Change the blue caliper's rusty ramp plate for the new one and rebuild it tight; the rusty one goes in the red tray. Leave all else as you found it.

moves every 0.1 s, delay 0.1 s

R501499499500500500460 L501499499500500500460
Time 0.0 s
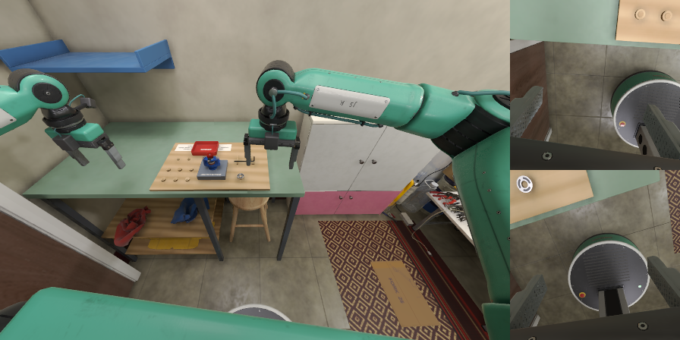C544 R513585339501600500599499489110e602541316 L387591345500600500599500489110e344552264

R500501504501512500460 L506499502500506500460
R499503512504530501460 L513499506500516500460
R498505520506545502460 L524500511500530500460
R498506524507553503460 L534501516500543500466
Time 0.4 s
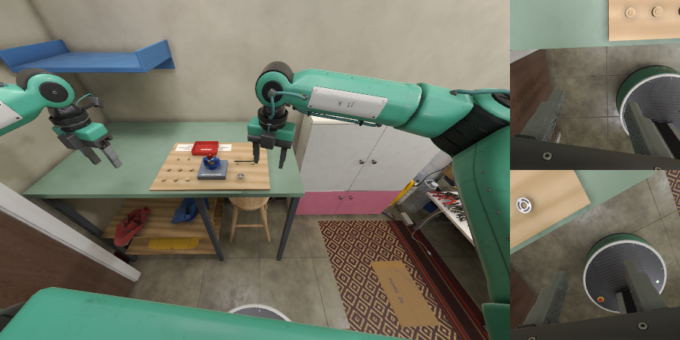C544 R512586344501600504589502454041e601540317 L392591347500600499594500467045e346549268

R498507525507557504469 L541501520501552500500e516476534
R498507525507558506500e493495501 L543501522501556500500e519475537
R498507525507558508500e494497502 L544501522500557500500e522478538
R498506525507558509500e493499502 L544501522500557500500e523483539
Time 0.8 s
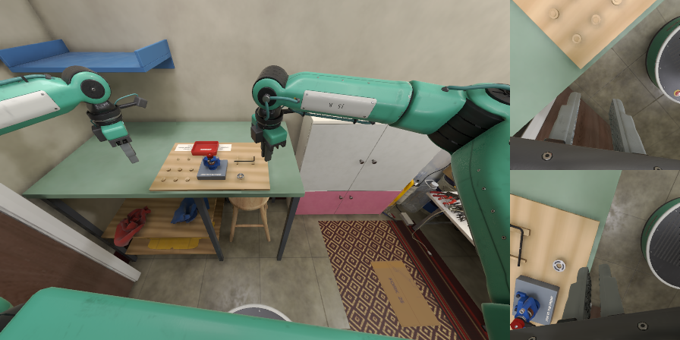C544 R511590355501599514526513404010e599538317 L409592357500600499544500410032e353539283

R497507525507557511500e492501503 L544502522500557500500e525486538
R497507525507557512500 L544502522501557499500e527488537
R498506525507557513500 L544501522501557499500e529491537
R498506524507557514500 L543501522501557500500e531494537
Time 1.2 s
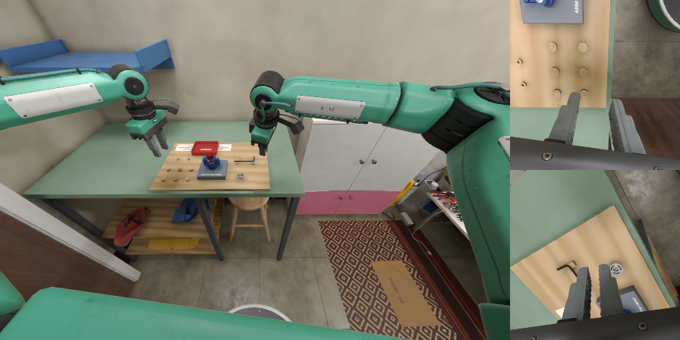C544 R509593366500597523445520419010e596538318 L427593366500600500464500407032e364534298

R498506524507557516500 L544501522500557500500e532497536
R497507525507556518500 L544502522500557500500e534499535
R498507526507556519500 L542502520501554500500e533500531
R498507525507555520500 L538501518501550500500e532502528
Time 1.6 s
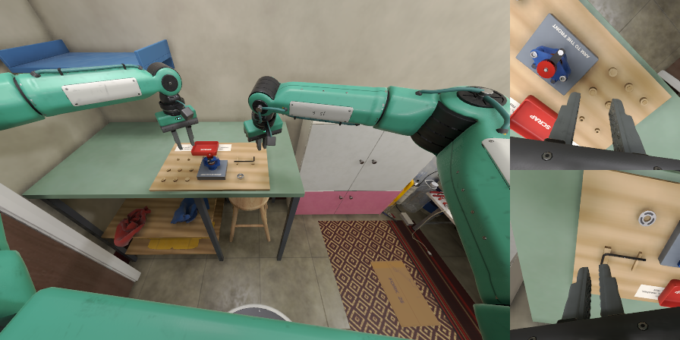C544 R508596377500594533401505486010e592541319 L445594376500600500408499461032e377533312

R497506524507555521500 L530500515501540499500e526503522
R497506524507554523500 L522500511500529499500
R498506525507553524500 L513499505500517500500
R498506525507553526500 L506499501501507500500
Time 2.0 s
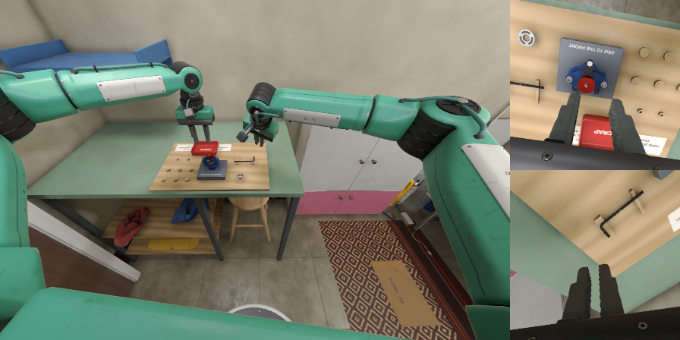C544 R507599388500590543423472558010e589546321 L455595381500600499400500505032e386534318

R498505522506548525500
R498504518506541522500
R499502512504527515500 L500499499500500500500
R500501505502513507500
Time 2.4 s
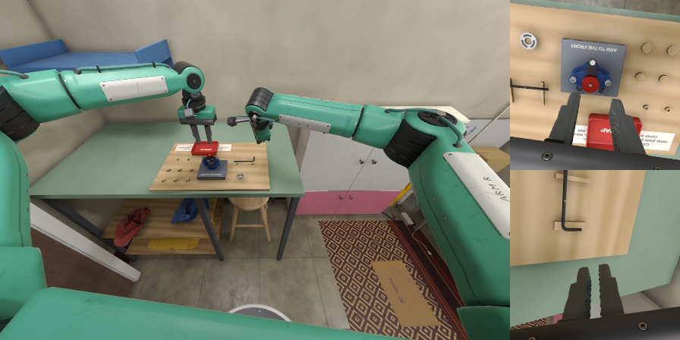C544 R505601396500587550478451585010e587552323 L455595381500600500400500507032e385534318

hold
L501498498
hold
hold
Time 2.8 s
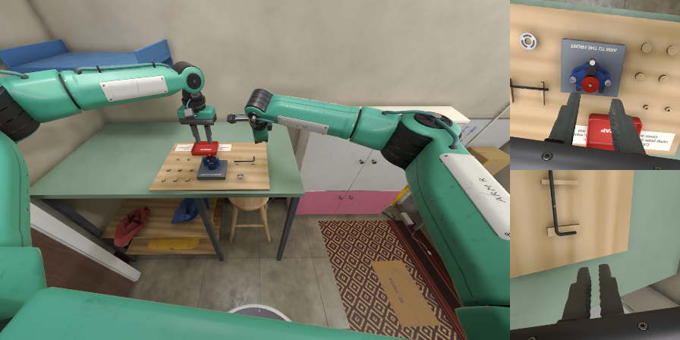C544 R505601396500587550481451585010e586553323 L455595381500600500400500507032e385534318

hold
R502498498 L502498498
hold
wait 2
L500500499500501500500
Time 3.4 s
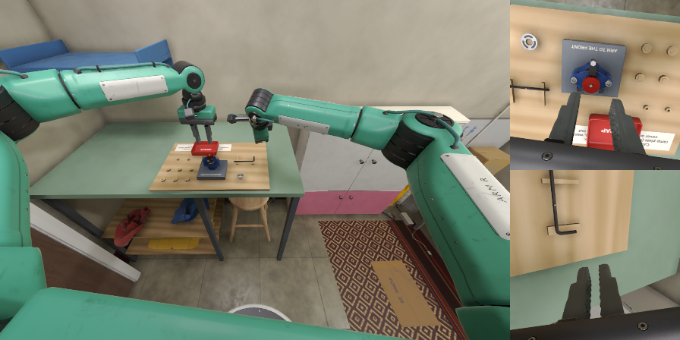C544 R506601396500587550481451585010e587553323 L455595381500600500400500507032e385534318

L501505499500508500500
L502512500500516500500
L503520501500523500500
L504525502500525500500e505512507
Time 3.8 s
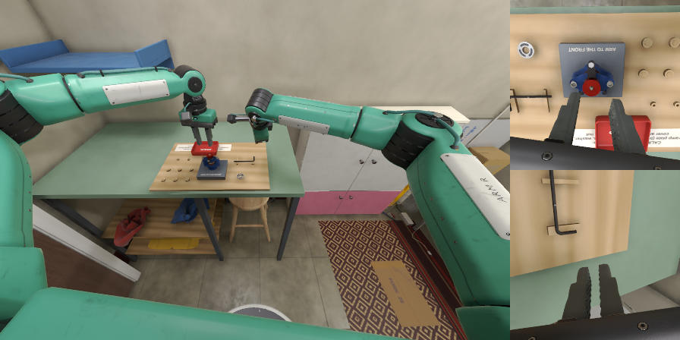C544 R506601396500587550481451585010e587553323 L455600381500600500404500527032e385537320

L504525502500517500500
L503522501
L502517499
R501498498 L501512499
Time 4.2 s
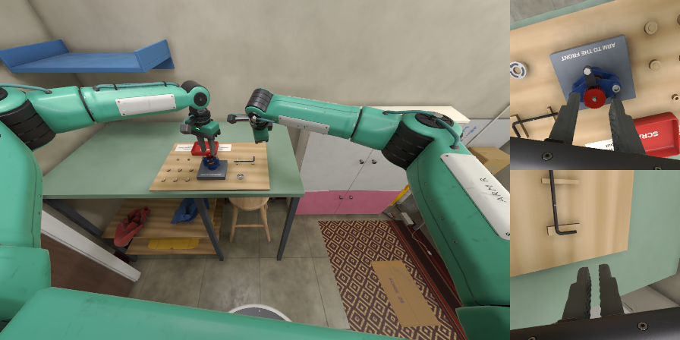C544 R506601396500587550481451585010e587553323 L456610382500600500409501541032e386541321

L501505499
hold
R501499499
hold
L501499499500496500468
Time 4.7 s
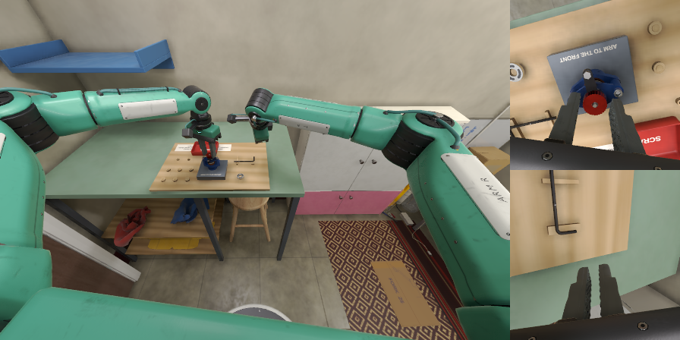C544 R506601396500587550481451585010e587553323 L456611382500600500409500541032e387542321

L501499499500475500500e503497501
L501499498500452501500
L501499498500440501500e504494501
L501499498500438500500
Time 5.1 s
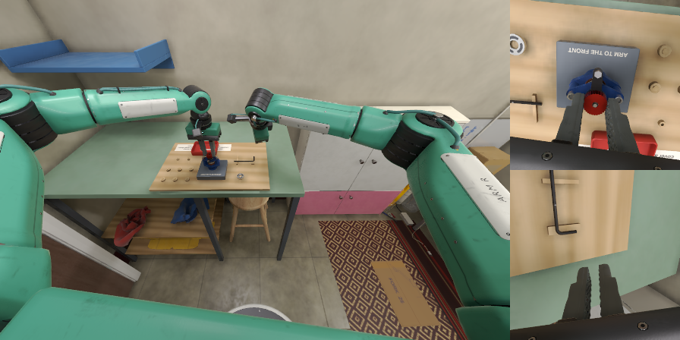C544 R506601396500587550481451585010e587552323 L456611382500600500401500486024e387540321

L501499498500438500500e504494501
L501499498500437500500
L501499498500437500500e504495501
L501499498500437500500e505493501
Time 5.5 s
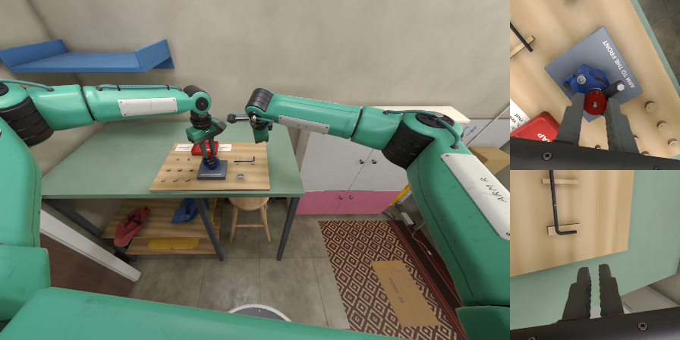C544 R506601396500587550481451585010e587552323 L456611382500600500449500414024e388537321

L501499498500438500500
L501499498500438500500e505493501
L501499498500437500500
L501499498500437500500e506494502
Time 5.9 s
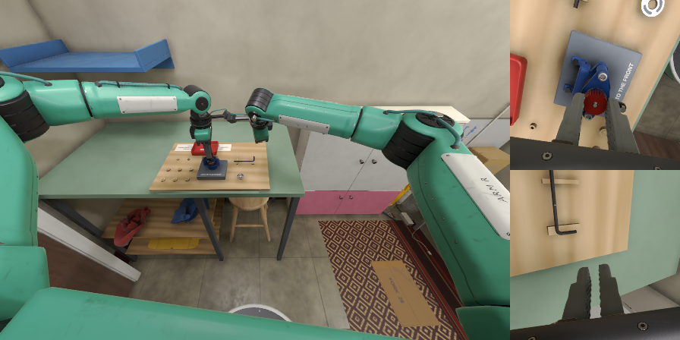C544 R506601396500587550481451585010e587552323 L456611382500600500536500407024e389534321

L501499498500438500500e506492501
L501499498500438500500
L501499498500437500500e507491501
L501499498500437500500
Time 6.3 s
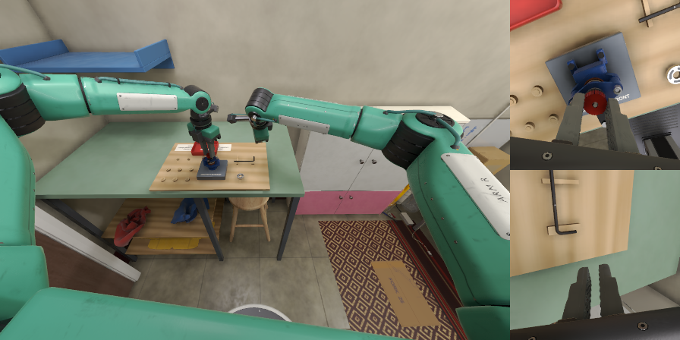C544 R506601396500587550481451585010e587552323 L456611382500600500595500470024e391530320

L501499498500438500500
L501499499500438500500e502503502
L501499499500437500500
L501499499500437500500
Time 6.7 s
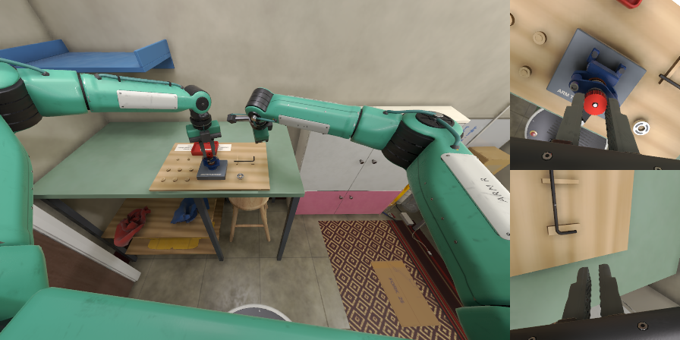C544 R506601396500587550481451585010e587552323 L456611382500600500583500556024e391529320

L501499499500438500500e501503502
L501499499500438500500
L501499498500437500500
L501499498500441500500e507492501
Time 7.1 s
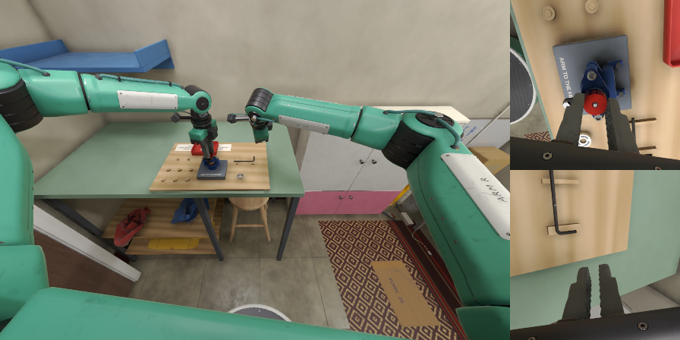C544 R506601396500587550481451585010e587552323 L456611382500600500508500600024e392528320

L501499498500463500500
L501499498500485500500
hold
hold
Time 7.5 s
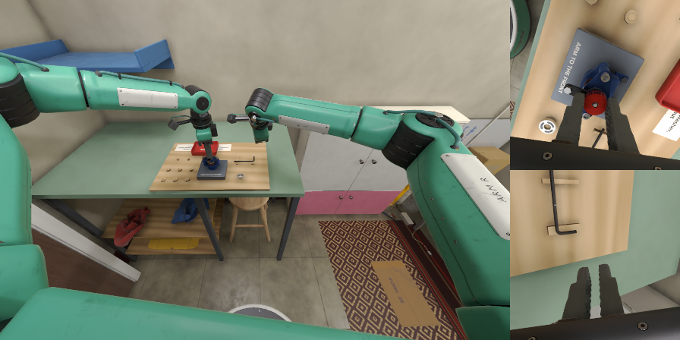C544 R506601396500587550481451585010e587552323 L456611382500600500475500597023e392526320

L501499498500525500510
L501499498500550500508e497512503
L500499499500562500500
L500499500500563500500e498511503
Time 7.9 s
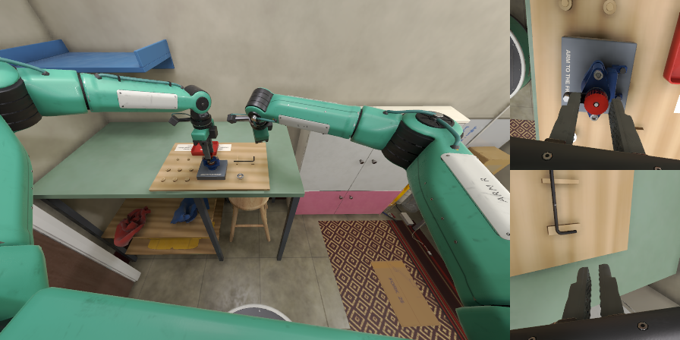C544 R506601396500587550481451585010e587552323 L456611382500600500530500595031e391530320

L501499500500563500500
L501498499501562500500e499509503
L500499498500562500500
L500498499500563500500e499509502
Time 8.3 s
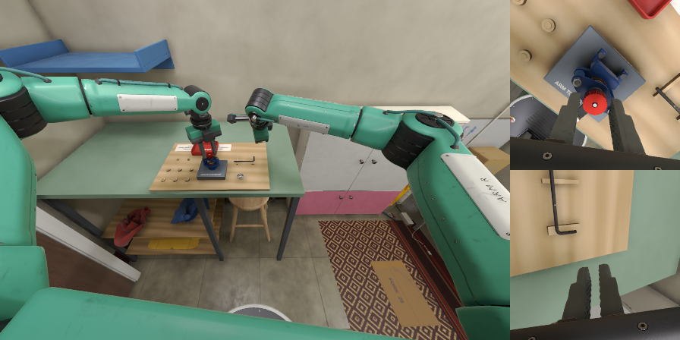C544 R506601396500587550481451585010e587553323 L456611382500600500593500536031e389533321

L501500499500563500500
L501499499500563500500e500507502
L501499499500562500500
L501498499501562500500
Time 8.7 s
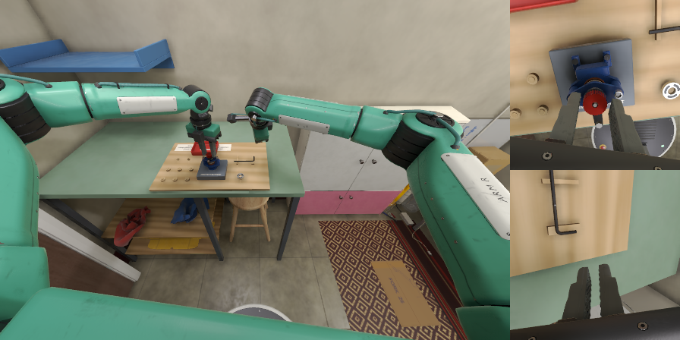C544 R506601396500587550481451585010e587552323 L456611382500600500586500449031e388536321

L501499498501563500500e500507502
L501499498500563501500
L501499499500562501500
L501499499500562500500e501508503
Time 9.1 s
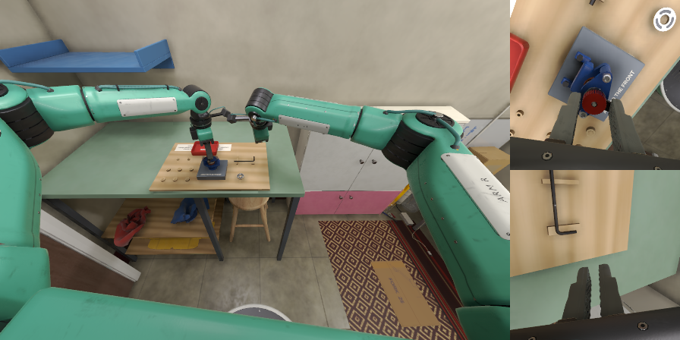C544 R506601396500587550481451585010e587552323 L457611382500600500513500401031e387540321

L500499499500563500500
L501499499501563500500e501505502
L501499499501562500500
L501498499500562500500e501506502
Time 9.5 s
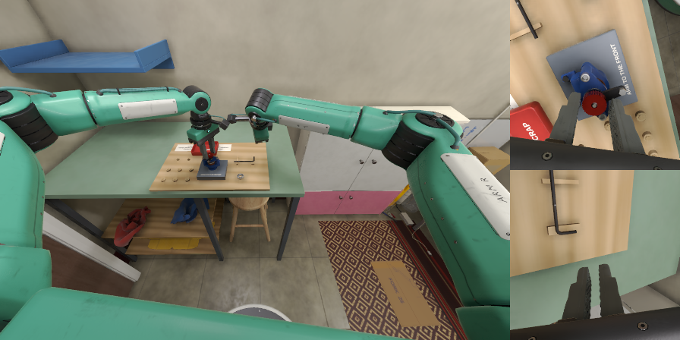C544 R506601396500587550481451585010e587553323 L456611382500600500431500428031e386542321

L501499499500563500500
L501499499500563500500e502505502
L501499499501562500500
L501498499501558500500e502503502
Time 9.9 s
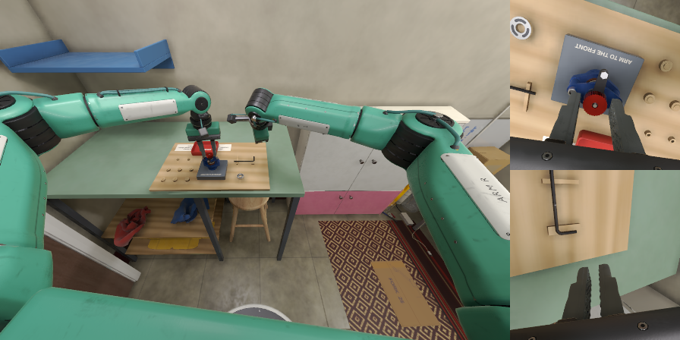C544 R506601396500587550481451585010e587552323 L457610382500600500400500509031e386544321

L500499498500538500500
hold
L501499499500502500500
hold
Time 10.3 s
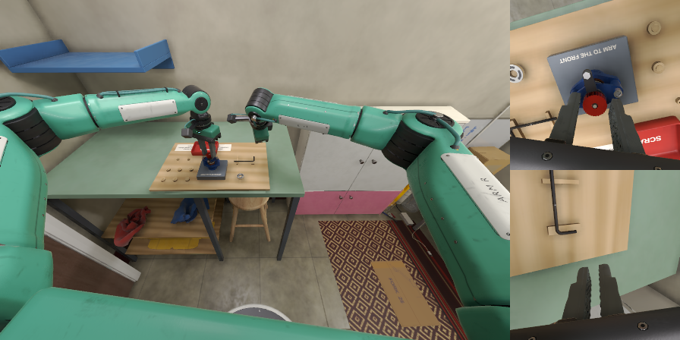C544 R506601396500587550481451585010e587552323 L456611382500600500409500542031e386544321

L501499499500496500487
L501499499500475500500
L501499499500452500500
L501499499500440500500e504496502
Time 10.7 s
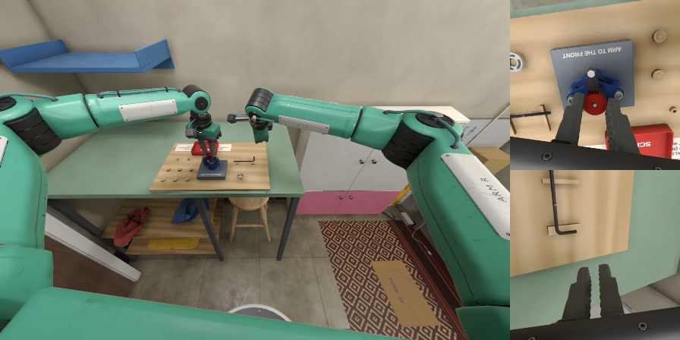C544 R506601396500587550481451585010e587552323 L456611382500600500400500508024e386545322

L501499499500438500500
L501499499500438500493e504493501
L501499499500438500504
L501499499500437500500
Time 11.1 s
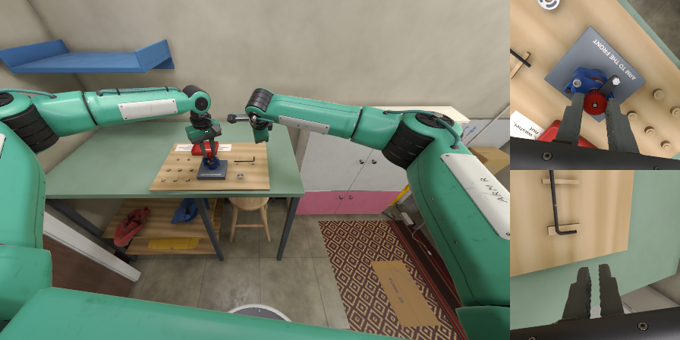C544 R506601396500587550481451585010e587552323 L456611382500600500431500428024e386542321

L501499499500437500500e504497502
L501499499500438500500
L501499499500438500500e506492502
L501499499500438500500
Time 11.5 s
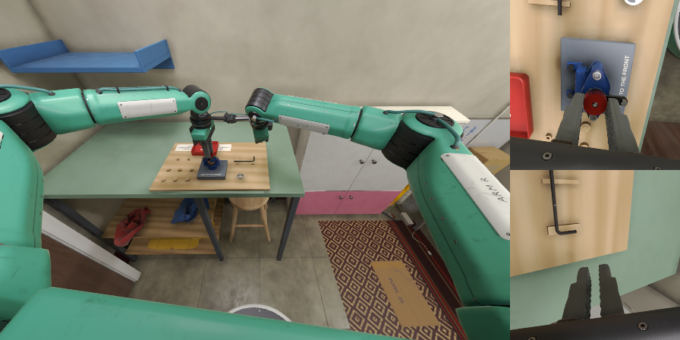C544 R506601396500587550481451585010e587552323 L456611382500600500513500401024e387539321

L501499499500437500500
L501499499500437500500e504495501
L501499499500437500500
L501499499500438499500e505492501
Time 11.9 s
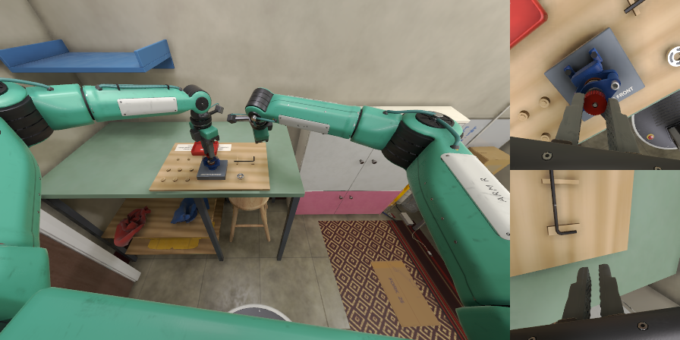C544 R506601396500587550481451585010e587552323 L456611382500600500586501449024e388537321

L501499499500438499500
L501499499500437500500e505493501
L501499499500437500500
L501499499500438500500e506492501
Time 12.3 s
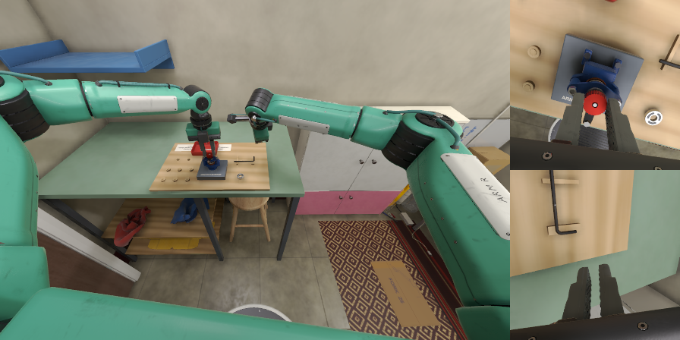C544 R506601396500587550481451585010e587553323 L456611382500600500594500535024e389534321

L501499499500438500500
L501499498500437500500e506491500
L501499498500437500500
L501499498500438500500e507490500
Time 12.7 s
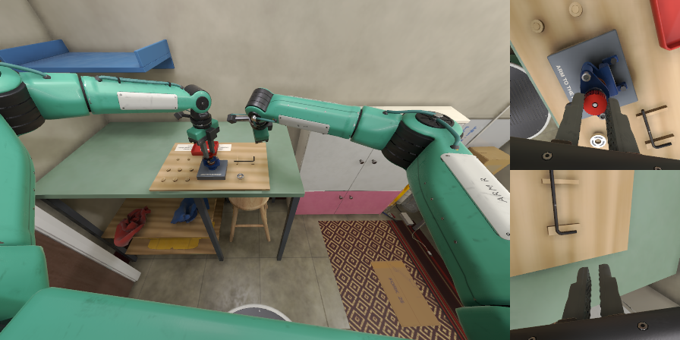C544 R506601396500587550481451585010e587552323 L456610382500600500531500595024e391529320

L501499499500442500500
L501499499500462500500
hold
hold
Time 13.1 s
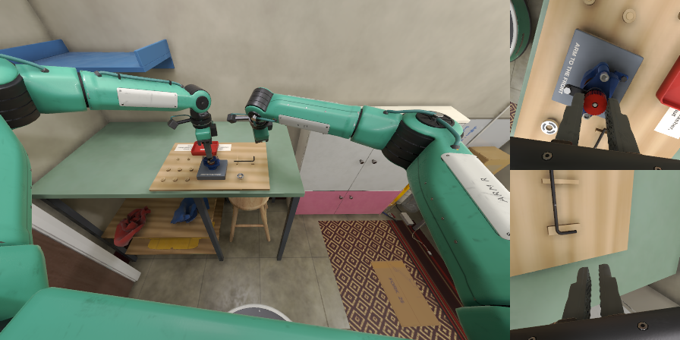C544 R506601396500587550481451585010e587552323 L456610382500600500476500597024e392527320

hold
L501499498500525500510e500504502
L501499498500550500508
L501499499501561500500e497512503
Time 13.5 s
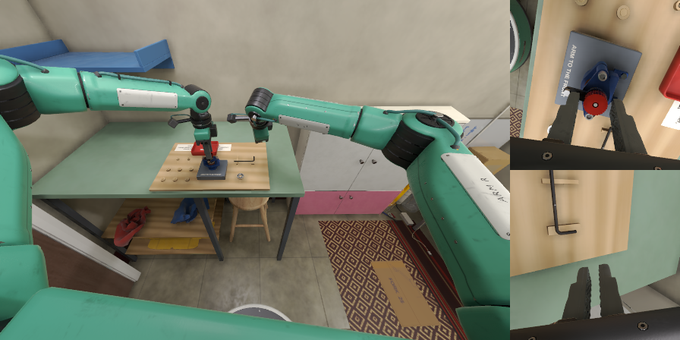C544 R506601396500587550481451585010e587552323 L457610382500600500510500600032e391528320

L500499499500562500500
L501498499500562500500e499510503
L501499499500562500500
L501499499500563500500e499510503
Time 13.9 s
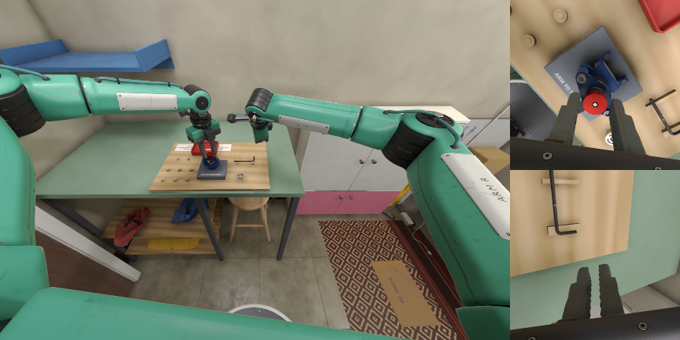C544 R506601396500587550481451585010e587552323 L457610382500600500583500555032e389532321

L500499499500563500500
L501499499501562500500e500509503
L501499499501562500500
L501499499500563501500e502506503
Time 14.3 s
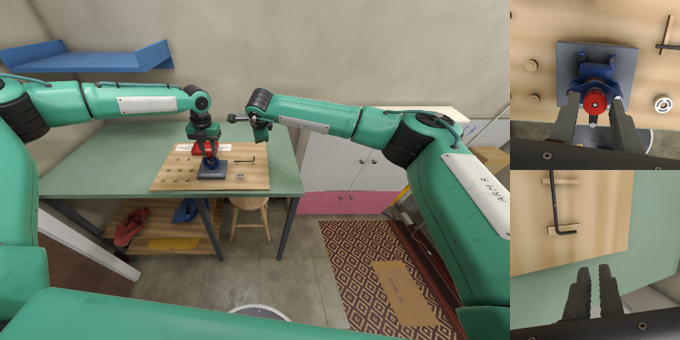C544 R506601396500587550481451585010e587552323 L457610382501600500595500469032e388536321

L500499498500562501500
L501498499500562500500e501508503
L501499499500563500500
L501499499500562500500e500508502
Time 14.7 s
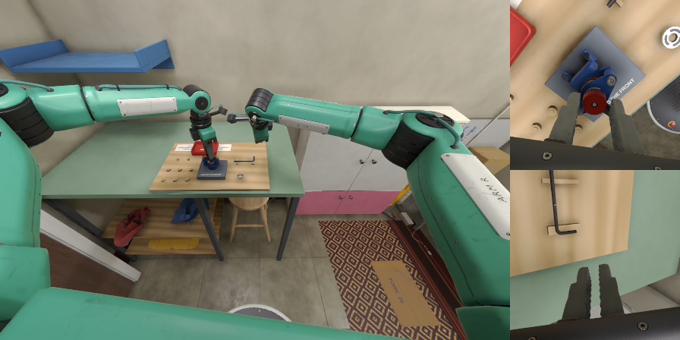C544 R506601396500587550481451585010e587552323 L457610382500600500535500406032e387539321

L501499498500562500500
L501499499501562500500e501505502
L501499499501562500500
L501498499500563500500e502504502
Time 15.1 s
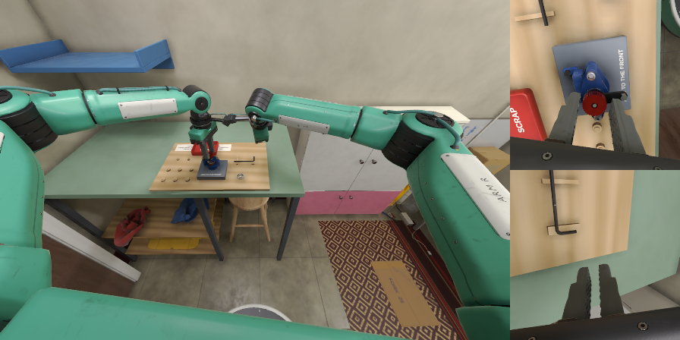C544 R506601396500587550481451585010e587552323 L456611382500600500449500414032e386542321

L501499499500563501500
L501499499500562501500e501507502
L501499498500562500500e501506502
L500499499500562500500
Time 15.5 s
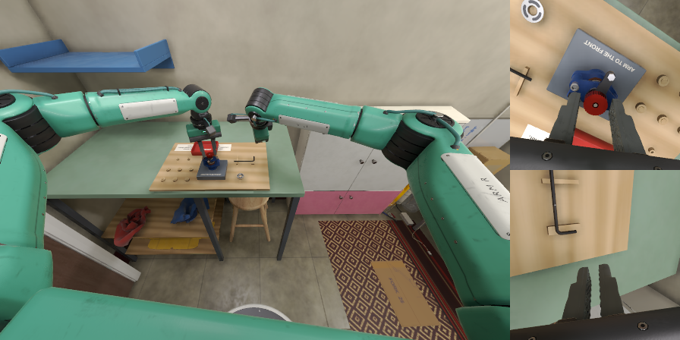C544 R506601396500587550481451585010e587552323 L457611382500600500401500486032e386544322

L500499499501558500500e500505501
L501499499500538500500
L501499498500515500500
hold
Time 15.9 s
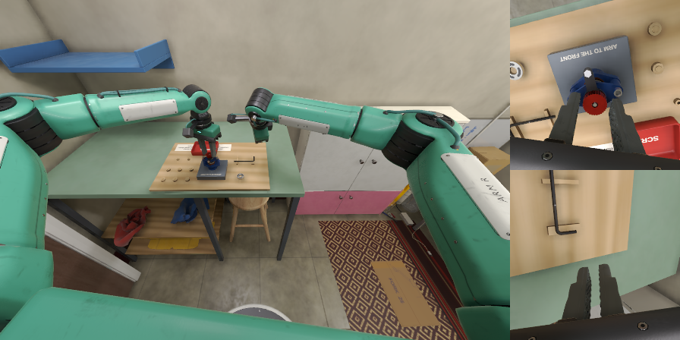C544 R506601396500587550481451585010e587552323 L457611382500600500409500541032e386545322

L501499499500500500500
hold
hold
L500499499500475500487
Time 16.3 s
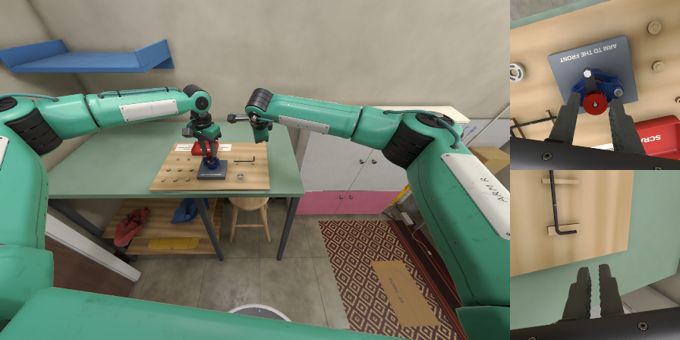C544 R506601396500587550481451585010e587552323 L457611382500600500409500541032e386545322

L500499498500450500500e502498501
L500498498500438500500
L501498498500438500500e504493501
L501498498500438500500
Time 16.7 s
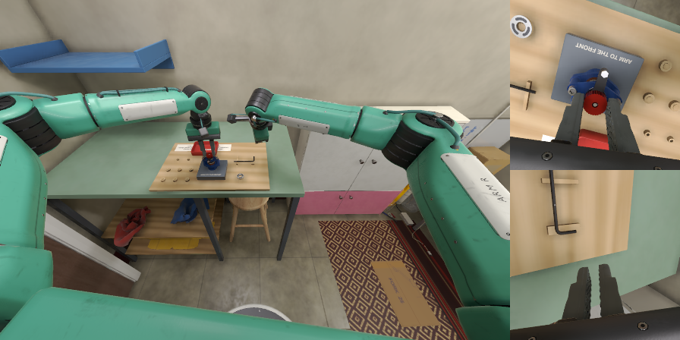C544 R506601396500587550481451585010e587552322 L456611382500600500407500464024e386543321

L501498498500438500493
L501498498500437500504e504496502
L501498498500437500500
L501498498500437500500e505494502
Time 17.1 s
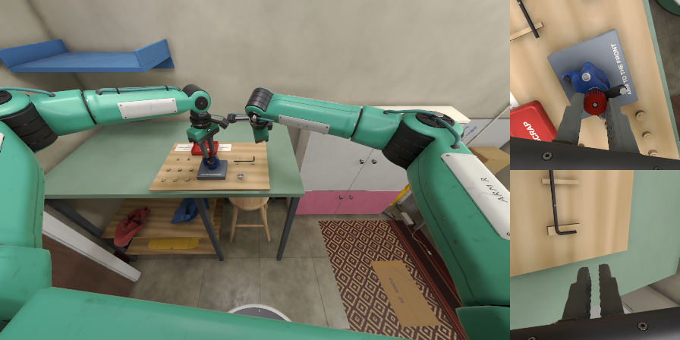C544 R506601396500587550481451585010e587552322 L456611382500600500469500405024e387541321

L501498499500438500500
L501498499500438500500e505492501
L501498499500438500500
L501498499500437500500
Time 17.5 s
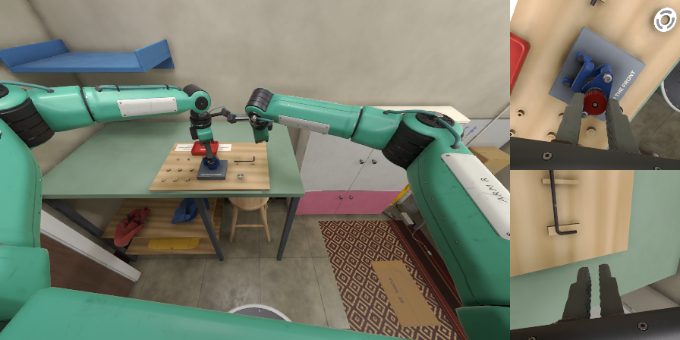C544 R506601396500587550481451585010e587552323 L456610382500600500555500416024e388538321

L501498499500437500500e504495501
L501498499500437500500
L501498499500438500500e505492501
L501498499500438500500
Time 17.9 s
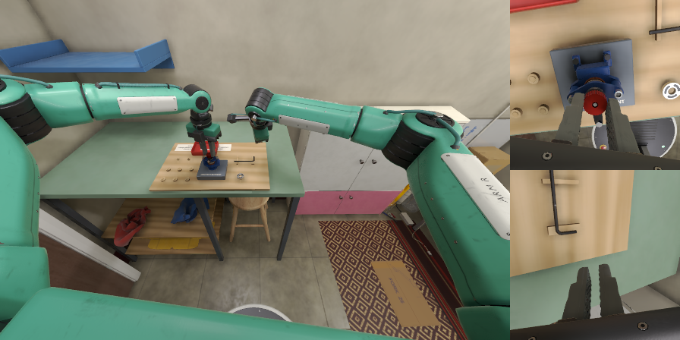C544 R506601396500587550481451585010e587552323 L456610382500600500600500491024e389535321

L501498499500438500500e505491500
L501498499500437500500
L501498499500437500500e506490500
L501498499501438500500
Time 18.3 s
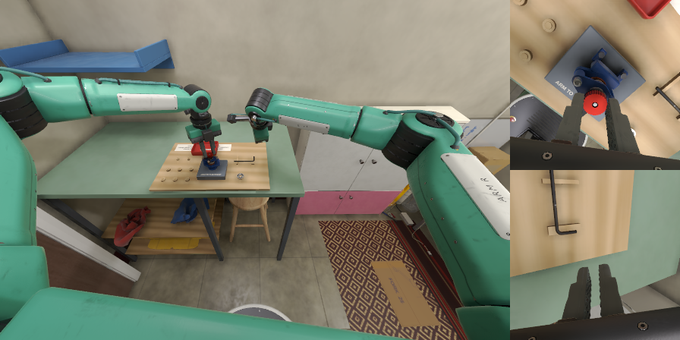C544 R506601396500587550481451585010e587552323 L456610382500600500569500573024e390531320

L501498499501438500500
L501498499500438500500e507491501
L501498499500442500500
L501498499500462500500
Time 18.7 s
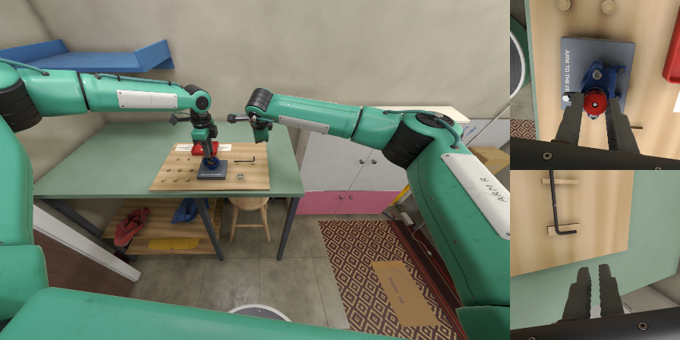C544 R506601396500587550481451585010e587552323 L457611382500600500489500599024e392527320

L500499499500485500500
hold
hold
L501499499500525501510e502503502
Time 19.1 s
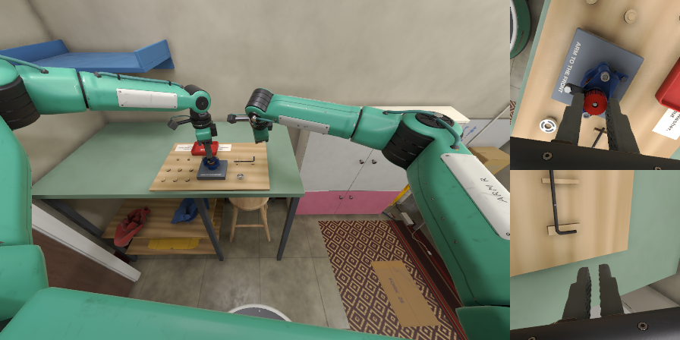C544 R506601396500587550481451585010e587553323 L456611382501600500476500597024e392527320

L501498499500550501508
L501498499500562500500
L500499498500562500500e497512503
L500500498500562500500
